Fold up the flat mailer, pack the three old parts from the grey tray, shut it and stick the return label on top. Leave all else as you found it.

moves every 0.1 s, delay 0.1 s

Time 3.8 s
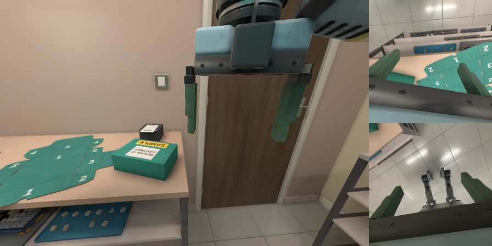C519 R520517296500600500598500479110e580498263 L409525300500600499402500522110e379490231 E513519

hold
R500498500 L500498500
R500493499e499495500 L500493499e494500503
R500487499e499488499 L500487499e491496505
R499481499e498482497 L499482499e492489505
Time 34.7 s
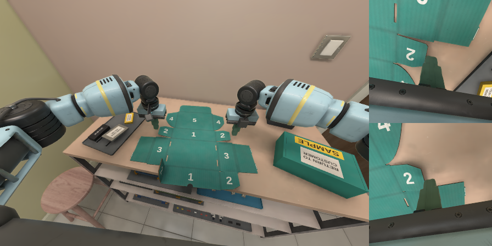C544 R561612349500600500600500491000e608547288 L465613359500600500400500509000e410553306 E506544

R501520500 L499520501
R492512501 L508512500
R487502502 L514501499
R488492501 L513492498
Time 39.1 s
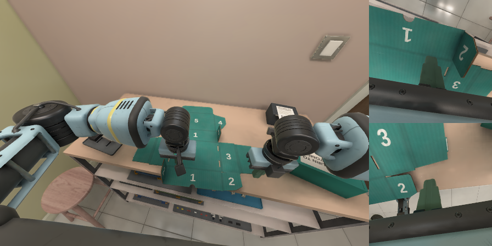C544 R564608300500600500600500491000e633545265 L497611311500600500400500509000e421554309 E506544

R486521500 L494522501
R488525500 L494525502
R492522500500501500500 L498520502500501500500
R489511500 L500512500
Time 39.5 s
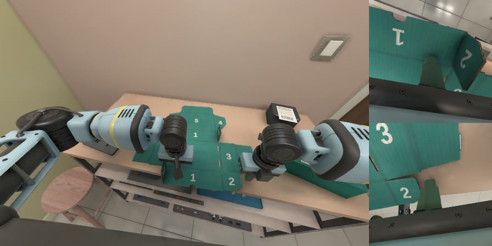C544 R560618300500600500600500490000e630549269 L496620312500600500400500510000e419559308 E506544

R484498501
R482485503
R481476503
R472475504
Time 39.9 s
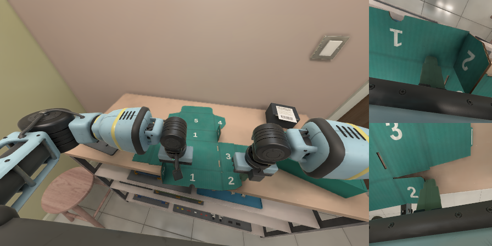C544 R553613301501600500600499490000e625547275 L495620312499600501400499510000e419559308 E506544

R464480504e475489524
R458492505
R459502506501500503500
R463512505501500507500
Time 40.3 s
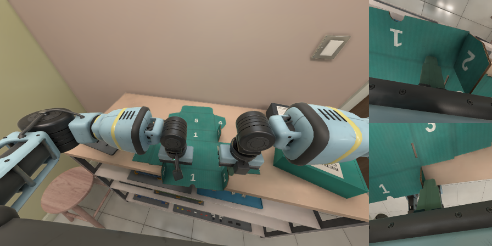C544 R538607302499600500600501490000e614545285 L496620312500600501400500510000e419559308 E506544

R469522504501500511500
R479525502502500511500
R488523501502500509500
R495514501501500505500
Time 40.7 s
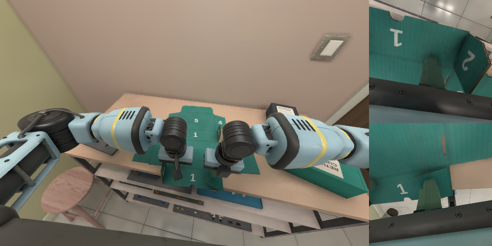C544 R527617303485599502598515491000e611554285 L495620312500600501400500510000e419559308 E506544

R500503501 L501503499
R507491500499500498500e503490499 L501499500
R515479499499500494500e505480499 L502493500
R522468498499500492500e506474498 L503486501
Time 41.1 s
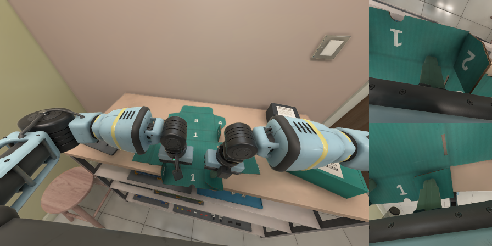C544 R530613302487599501599513491000e613551285 L496619312500600500400500510000e419558308 E506544

R525464497499500491500 L502483501
R525468500499500492500 L503484504499504499500
R523475504499500493500 L505486508498509499500
R521487507 L506492510498514499500
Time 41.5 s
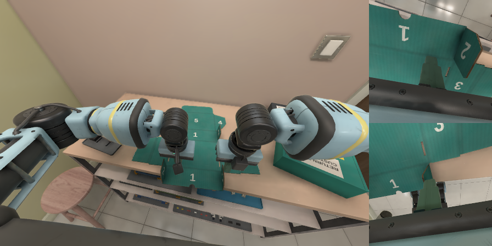C544 R541600303499600500600501490000e616541282 L497612313501600499401501516000e420555309 E506544

R518495509 L506495512498517498500e503494501
R516499510 L506497512497518497500
R516499510 L506497513497518497500
R516499510 L506498512497519498500
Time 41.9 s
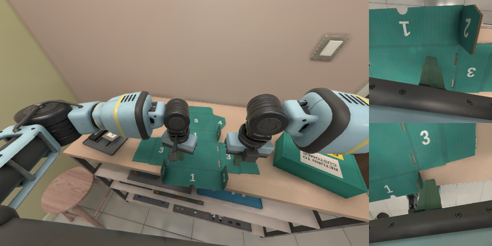C544 R548599307500600500600500490000e621541279 L500610319504600494409506541000e422554310 E506544

R516499510 L506496512497519498500
R516499510 L506497512497518497500
R516500509 L506497513497518497500
R516501509 L506498513497518498500
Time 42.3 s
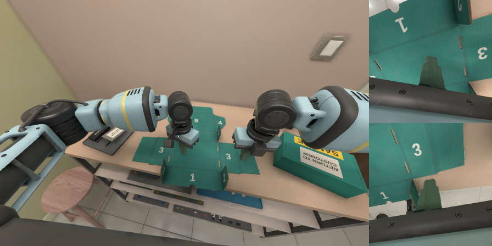C544 R555598311500600500600500490000e624541276 L502609324505599488424512564000e425554310 E506544

R518502509 L506498513497519498500
R521504510 L507499514497522497500
R525507510 L508500517496526497500
R528510510e510501488 L509501518495528497500
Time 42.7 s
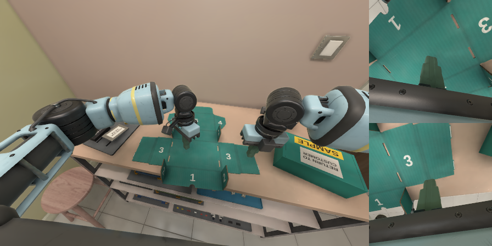C544 R564600316499600500600501490000e628542272 L505608331504598481450519584000e432555311 E506544

R529511510 L510502519496528496500
R529511509 L510503519496528496500
R528512508 L509503519496528496500
R526511508 L508502517496525497500
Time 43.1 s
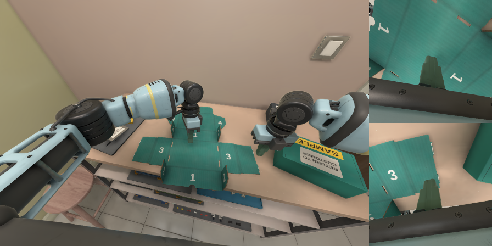C544 R576605320499600500600501490000e632544266 L509610339501596472489528595000e445555311 E506544

R522509507500500499500 L506502515497521498500
R513505504 L503501508499512498500
L501500503500504499500
L499500501
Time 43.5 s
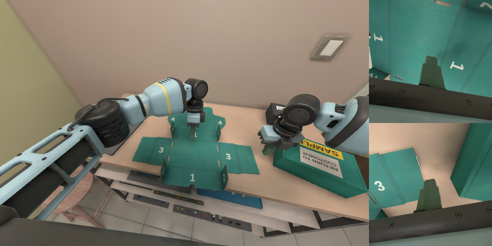C544 R582607322500600500600500490000e634545264 L511610343498595469509531595000e453554310 E506544

hold
hold
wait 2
L500500499
hold
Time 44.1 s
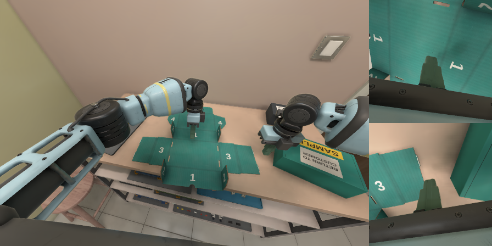C544 R582607322500600500600500490000e634545264 L511610343498595469509531595000e453554310 E506544

hold
hold
R500510500 L500508499e500500500
R500520499 L500516499
R499524499 L500519499
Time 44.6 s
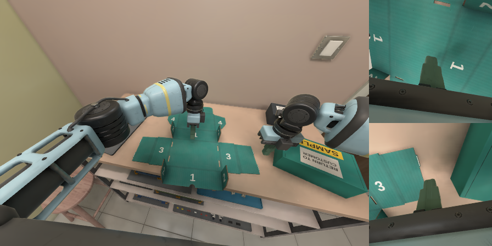C544 R582610322500600500600500490000e634547265 L511612342498595469509531595000e453555310 E506544

R499522499 L500517499
R498519500 L500515499
R496515500 L500513500
R493509501 L500508500
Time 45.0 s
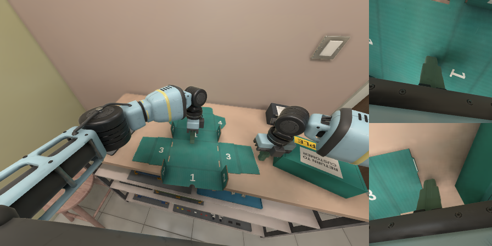C544 R581619322500600500600500490000e633550265 L511619342498595469509531595000e453559310 E506544

R491503501e496499506
R491502501e497498505
R494501501
R496496501 L500504500
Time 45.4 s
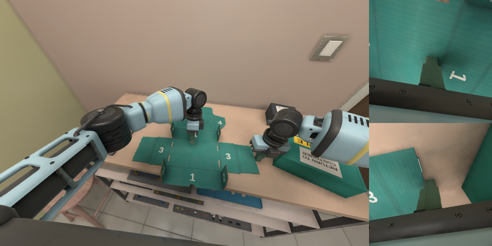C544 R579620322501600500600499490000e631550267 L511620342497595470509531595000e453559310 E506544

R495489501500500502500
R493482502501500506500
R490480502501499510500
R487481502502499513500
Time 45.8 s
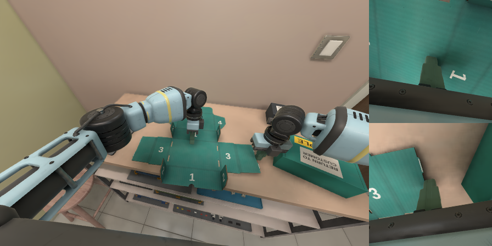C544 R578615322496600500599504490000e633548265 L510619342497595470509530595000e453558310 E506544

R485483502502500515500
R483486503502500515500
R482492503501500513500
R481503503501499509500
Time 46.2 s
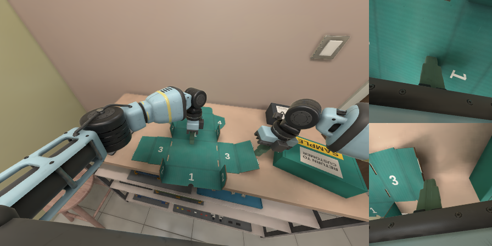C544 R573608323477597502597523490000e635549262 L510620342497595470509530595000e453559310 E506544

R481513502
R482518502500500502500e493505510
R485518502
R490511502
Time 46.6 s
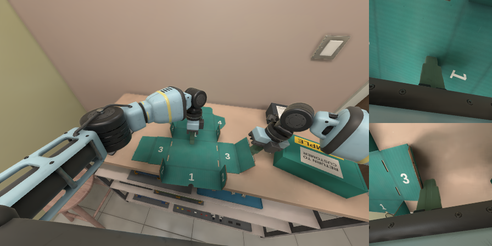C544 R566612324471596503595529491000e633550265 L510619342497595470509530595000e453559310 E506544

R493504501
R495487501500500498500
R493479501500500496500
R488474502500500494500
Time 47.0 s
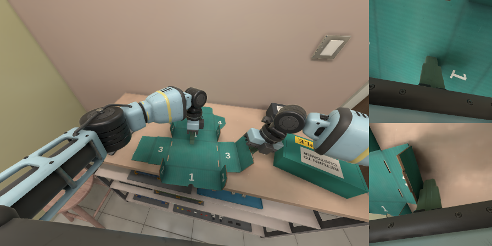C544 R563611323473596502596527491000e631549267 L510619342497595470509530595000e453558310 E506544

R482473503499500492500
R475474503499500491500
R469477504499500491500e472481529
R465484505499500492500
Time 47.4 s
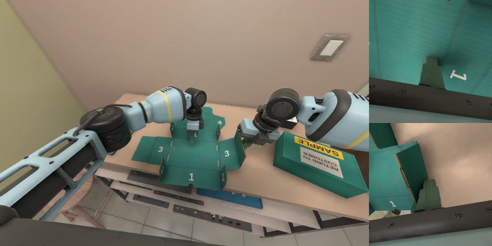C544 R554600324484599502598516491000e622542277 L510619342497595470509530595000e453558310 E506544

R465491504499500494500
R469497504500500496500
R476498503
R491489501
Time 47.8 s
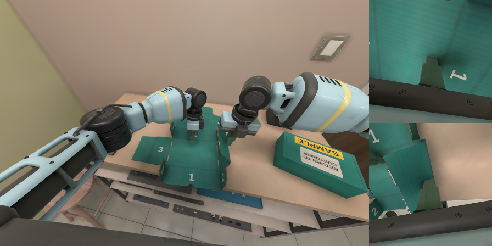C544 R540596326493600501599507491000e611539287 L510619342497595470509530595000e453558310 E506544

R505477500500500500510
R512468499500499500509
R511466497500497500517e507483493
R503477492501489498500e504485495
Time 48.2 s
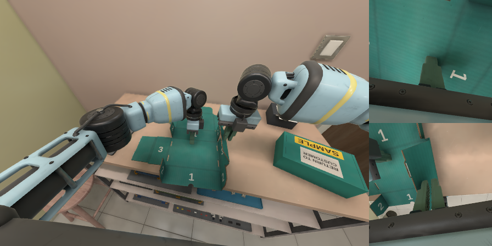C544 R542585325493600501599507492008e613534285 L510619342497595470509530595000e453559310 E506544

R494490486502480496514e496490501
R487500482503472494500
R484505481504469494509
R482505481504468494500
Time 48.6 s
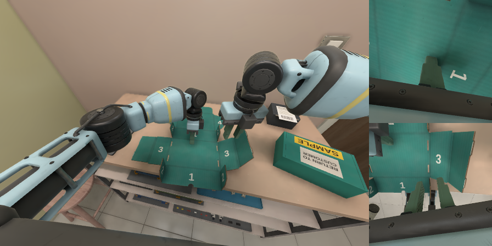C544 R539582319499600504597500524032e610531286 L510619342497595470509530595000e453559310 E506544

R482507481504468494508
R481510481504468494500e486498508
R480514482504468494507e483498509
R479519484504468494500
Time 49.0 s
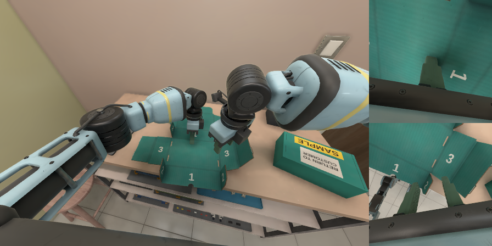C544 R531585310504599511574489566049e604531290 L510620342497595470509530595000e453559310 E506544

R478525485503468495516
R477531486503468496500
R476533488503469496515
R480529490502474496500
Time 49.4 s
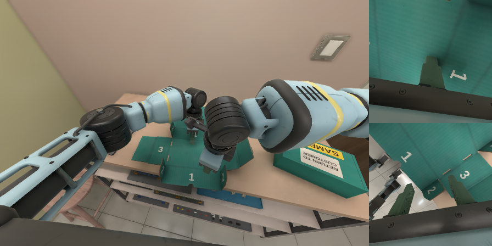C544 R521597303504598519534480592072e595536294 L510619342497595470509530595000e453559310 E506544

R484522492502480498513
R492513496501489499500
R498504499
R500500500
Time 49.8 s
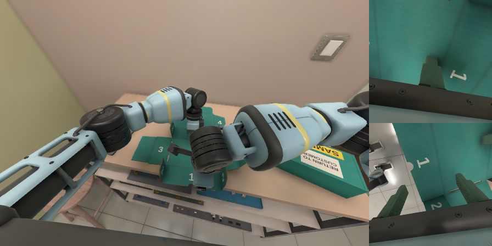C544 R516605300503597522509478597091e591540296 L510619342497595470509530595000e453558310 E506544

hold
hold
R499513501e498504501
R497525501
R497529501
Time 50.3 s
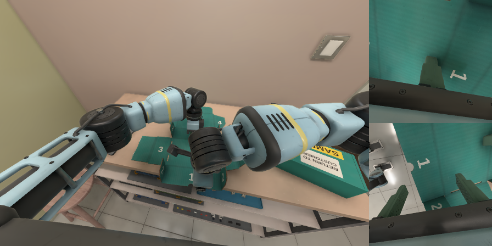C544 R515608300502597522509478597091e590542297 L510619342497595470509530595000e453559310 E506544

R499526502
R500522504
R501518506
R501510510
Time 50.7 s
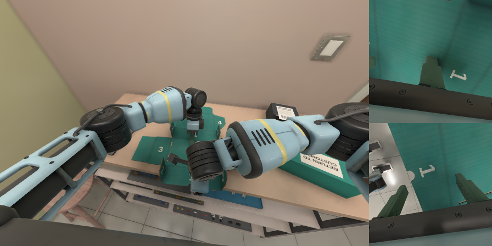C544 R515619302502597522510478597091e589548297 L510619342497595470509530595000e453558310 E506544

R502504512
R501501509
R501499503
R501492504
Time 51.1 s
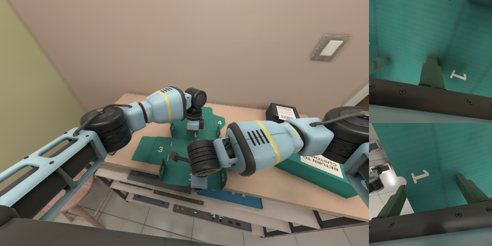C544 R515620305502598522509478597092e589549297 L510619342497595470509530595000e453559310 E506544

R501484505
R501478508
R501475511e504482499
R501479513499501501500e503484499
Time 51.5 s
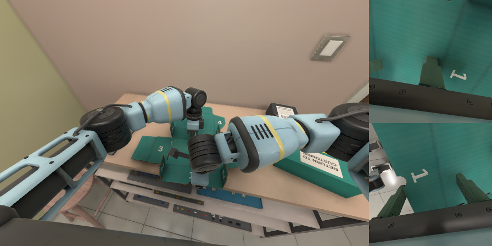C544 R515614306502598521509479597093e590544297 L510619343498595470509530595000e453558310 E506544

R501484513497501501486
R502490512495501501500
R502493513494501501472
R501501509492501501500
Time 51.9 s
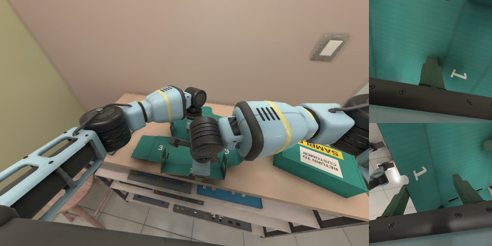C544 R516607308501599513510487599074e591541296 L510619343498596471509529595000e453558310 E506544

R500506505492501501473
R500513503494500501500
R501520502497500500479
R501523502498500500500
